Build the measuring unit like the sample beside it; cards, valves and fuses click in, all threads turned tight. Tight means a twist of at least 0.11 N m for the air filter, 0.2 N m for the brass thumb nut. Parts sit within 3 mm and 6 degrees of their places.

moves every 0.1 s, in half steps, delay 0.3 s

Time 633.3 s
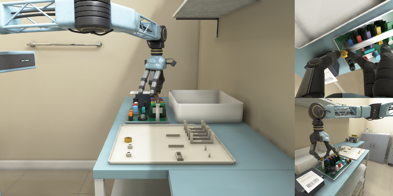C511 R511553558501600500445501416019t500478676i530611668m500521677r470611668e454473458

R498500500500580500500r500493504
R498500500500582500500i500495502r500496502
R498498500500582500500e500496502
R500500500500580500500i500497501r500498501
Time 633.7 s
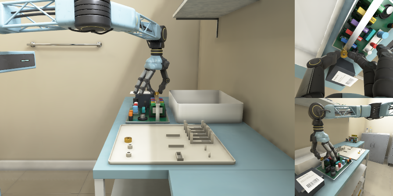C511 R511554558501600500407501463019t500478676i530602673m500521677r470601674e454472458

R500500500500580500500i500496501
R500498500500582500500e500498502
R500500500500582502500
R500500500500580502500
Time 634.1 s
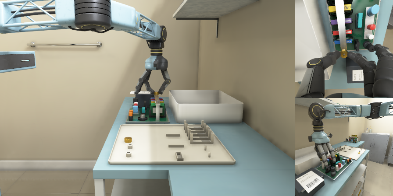C511 R511553558501600500403501522019t500478676i530597675m500521677r470598675e454471458

R500500502500580500500
R500500502500580500500e501496504
R500500500500582500500
R500500500500580500500e500500500
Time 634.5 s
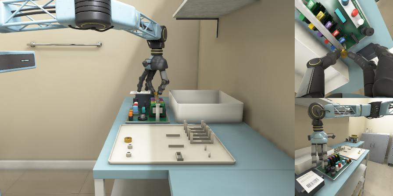C511 R511553558500600499433501574019t500478676i530594676m500521677r470597676e454470459

R500500502500572500500
R500500502500560500500
R500500502500534500500
hold
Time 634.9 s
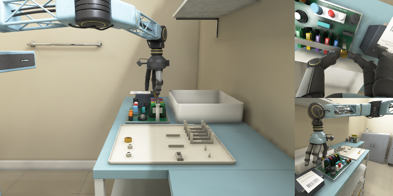C511 R511554558500600499487501599019t500478676i530594676m500521677r470597676e454469459

R500500500
hold
Rt500508498m500490497
R500500500500496500500t500502499m500497499
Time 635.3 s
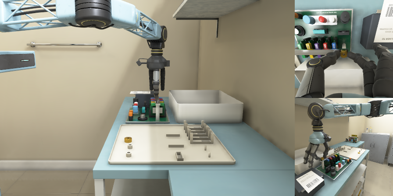C511 R511554558500600499508501600019t500477676i530594676m500520677r470597676e454468460

R500498500500488500500t500499500m500501500
R500496500500468500500
R500496500500446500500t500499500e499506496
R500496500500430500500m500501500
R500500500500422500500t500496500i500504498m500504500r500503498
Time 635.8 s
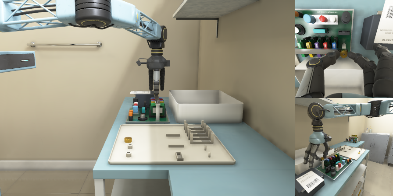C511 R511553558500600499501501600023t500476676i530594676m500522678r470597676e454468460

R500500500500420500500e499508496
R500500500500420500500i500512494r500511494
R500500500500420500500i500514492r500516490
R498500500500418500500i500519489r500516490
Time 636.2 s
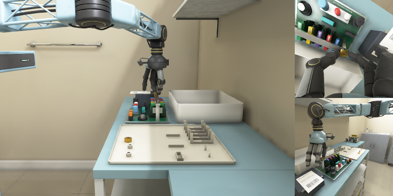C511 R511553558501600499450501587027t500474676i530596675m500524678r470598675e454470459

R498500500500418500500r500515489e499508496
R500500500500420500500i500510493r500511492
R500500500500420500500i500507494r500507494
R500498500500420500500i500506495e499508496
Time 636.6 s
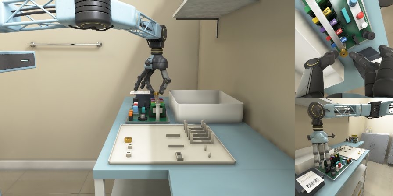C511 R511553558501600499409501542031t500472676i530614665m500526678r470615665e454471459

R500500498500420500500r500502498
R500500498500420500500
R500500500500418500500r500504496
R500500500500418500500e500508498
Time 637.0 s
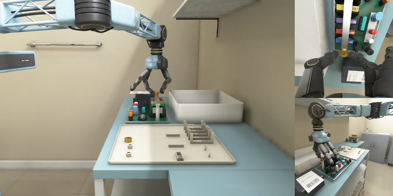C511 R511553558501600500401501484031t500472676i530624658m500526678r470622660e454472458

R500500500500420500500
R500500498500420500500
R500500500500420500500
R500500500500420500500r500504496e500510498
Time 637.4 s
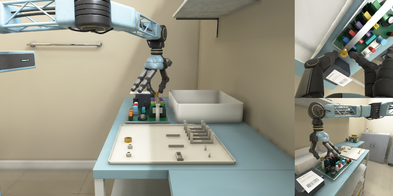C511 R511553558501600500424500435031t500472676i530625657m500526678r470622659e454473458

R500500500500424500500
R500500498502432500500
R500498500502456500500r500503497
hold
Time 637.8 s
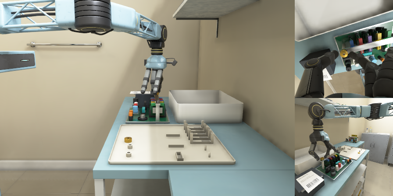C511 R511553558500600500474500403031t500472676i530625657m500526678r470622659e454474458

hold
Rr500503497
Rt500502500m500499500
R500500500500502500500t500505500m500496500
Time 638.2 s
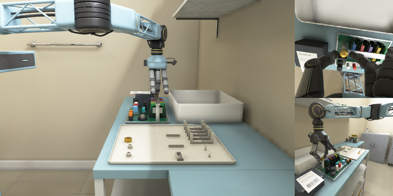C511 R511553558500600501508501400031t500472676i530625657m500526678r470622660e454474458

R500502500500504500500t500506500m500495500
R500502498498504500500t500505500m500495500
R500502498t500505500m500495500
Rt500504499m500496499
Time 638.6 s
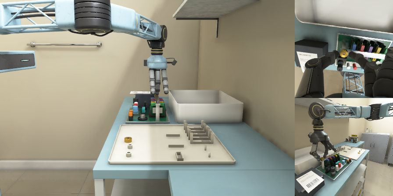C511 R511553558500600501506501400025t500475676i530625657m500523678r470621661e454474458

R500502500500502500500t500508497i500497503m500490496r500501499
R500502500500522500500t500512495i500493506m500484493r500496503
R500500500500546500500i500492506m500484493r500493505
R500500500500564500500t500512496i500492506m500483494r500493505e500500500
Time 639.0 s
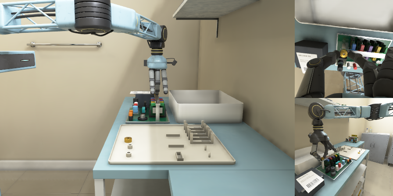C511 R511553558500600500505500400021t500477676i530624657m500521678r470621661e454474458

R500500498500574500500i500492506r500496502
R500500498500580500500i500492505e500498498
R500500500500582500500i500492505r500502499
R500500500500582500500i500492505e500498500
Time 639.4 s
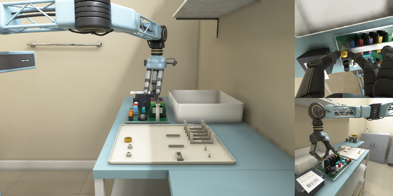C511 R511553558500600500468500405019t500478676i530615665m500521677r470608670e454474458

R498500500500580500500i500492505
R498500500500580500500i500492505
R500500500500582500500e500498502
R500500500500582500500
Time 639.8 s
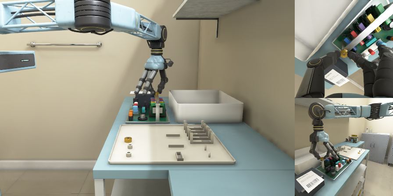C511 R511553558501600500416501446019t500478676i530604672m500521678r470607671e454473458

R500500500500580500500
R500500500500580500500e500496502
R500500500500582500500
R500500500500582502500
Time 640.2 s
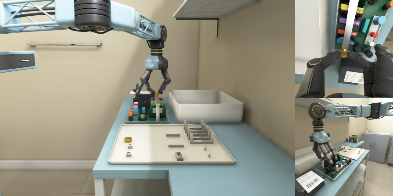C511 R511553558501600500400501505019t500478676i530599675m500521678r470608671e454471458

R500500500500580502500e500500502
R500500500500580500500
R500500500500580500500
R500500500500582500500e500496502
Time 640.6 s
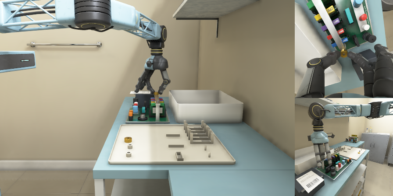C511 R511553558500600500421500561019t500478676i530598675m500521678r470608671e454471459

R500500500500582500500
R500500500500578500500
R500500500500572500500e500498502
R500500500500554500500
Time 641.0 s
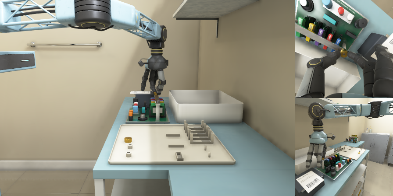C511 R511553558501600500463501593019t500478676i530598675m500521678r470608671e454470459

R500500500500526500500
hold
hold
Rt500509497m500486495
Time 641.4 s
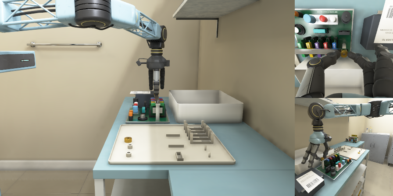C511 R511553558501600499508501600019t500478676i530598675m500521678r470608671e454469459

R500500500500492500500t500503499m500494498
R500498500500472500500t500499500m500501500r500501500
R500496500500450500500
R500498500500432500500e499506496
R500498500500424500500t500499500m500501500r500500501
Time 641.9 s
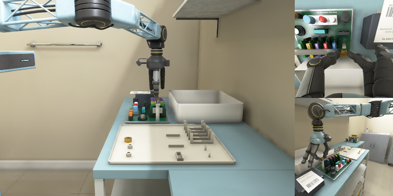C511 R511553558501600499504501600021t500477676i530598675m500521678r470608671e454469459

R500500500500420500500t500497500m500502500r500500501
R500500500500418500500t500495500m500504500r500499501e499508496
R500500500500420500500i500507496m500503500r500504497
R500500500500420500500i500515491r500511492
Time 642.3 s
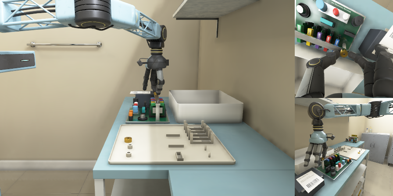C511 R511553558501600499461501592023t500476676i530598675m500523678r470609670e454469459

R500500500500420500500i500515490e500506498
R500500500500420500500i500513491r500509492
R500500500500418500500i500512491r500508493
R500498500500418500500i500510492r500507494e500504498
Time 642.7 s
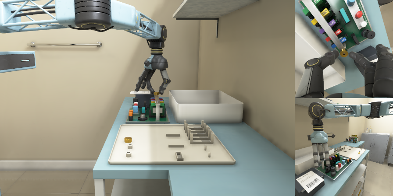C511 R511553558501600500416501554031t500472676i530605672m500526678r470612668e454470459

R498498500500420500500
R500500500500420500500i500503497e500506498
R500500500500420500500
R500500500500420500500
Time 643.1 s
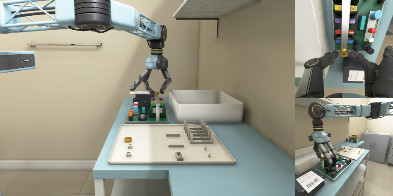C511 R511553558500600500401500488032t500471676i530622659m500526678r470624658e454472458

R500500498500420498500e499506496
R500500498500418498500
R500500500500418500500
R500500500500420500500e500504498
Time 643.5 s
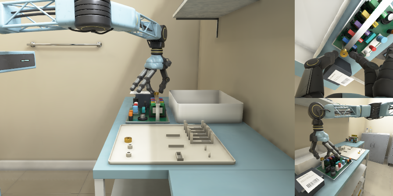C511 R511553558500600500425500433032t500471676i530624657m500526678r470625657e454473458

R498500500500424500500
R500500498500430500500
R500500500500452500500
R500500500500478500500
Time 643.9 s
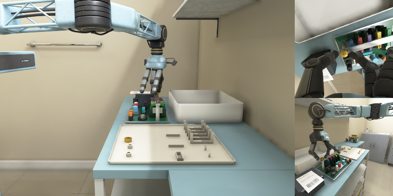C511 R511553558501600500477500403032t500471676i530624657m500526678r470625657e454473458

hold
hold
R500502500500504500500t500503500m500498500e500510498
R500502500500506500500t500506500m500495500
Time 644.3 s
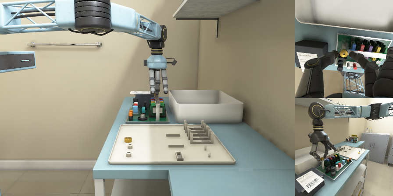C511 R511553558500600500506500400032t500471676i530624657m500526678r470625657e454473458

R500502500500506500500m500495500
Rt500505500m500495500
Rt500501500m500495500
R500500500500504500500t500503499m500495499
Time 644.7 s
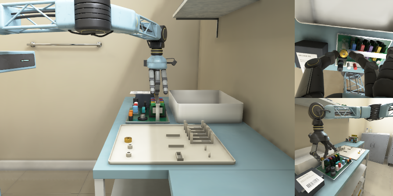C511 R511553558500600500504500400027t500474676i530624657m500524678r470625657e454475458

R500500500500524500500t500508497i500494505m500489496r500496503
R500500500500548500500t500512496i500493506m500483493r500493506
R500500500500568500500t500512496i500492506m500483493r500493506
R500500500500578500500t500512496i500492506m500482493r500492506e500500500
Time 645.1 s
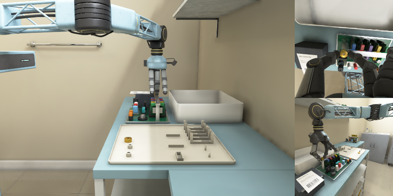C511 R511553558500600500500500400022t500476676i530624657m500521679r470624657e454474458

R500500500500580500500i500492506r500492506
R500500500500580500500i500492505r500492506
R498498500500582500500i500492505r500492505
R500500500500582500500i500492505r500492505e500498502
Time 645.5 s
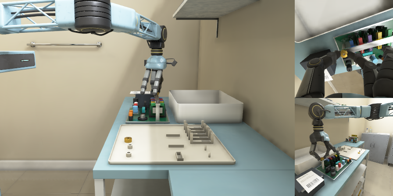C511 R511553558501600500457500410019t500478676i530615664m500520678r470616664e454474458

R500500500500580500500i500492505
R500498500500580500500i500492504r500494503e500498502
R500500500500582500500i500493503
R500500500500582500500i500495502r500496502
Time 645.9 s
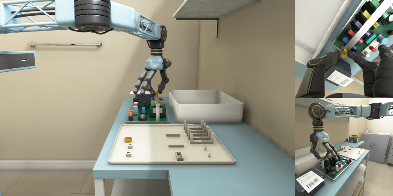C511 R511554558501600500410501457019t500478676i530604672m500521678r470605671e454472458

R500498500500580500500i500497502r500495502e500498502
R500500500500580502500
R500500500500582502500
R500500500500582500500i500499500r500498501e500496502
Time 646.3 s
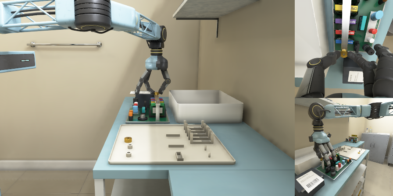C511 R511553558501600500401501517019t500478676i530596675m500520678r470600674e454471459

R500500500500580500500
R500500500500580500500
R500500500500582500500e500496502
R500500500500582500500
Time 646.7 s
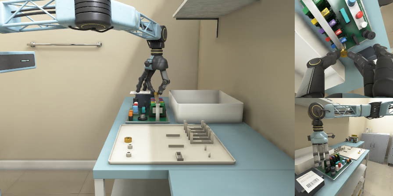C511 R511553558501600499424501565019t500478676i530595676m500520678r470596676e454471459

R500500500500576500500
R500500500500570500500e500498502
R500500500500550500500
R500500500500522500500
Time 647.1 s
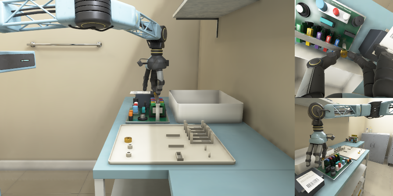C511 R511554558500600499482501598019t500478676i530595676m500520678r470595676e454469459

hold
hold
R500500500502498500500t500508497m500487495
R500498500502492500500t500502499m500496499
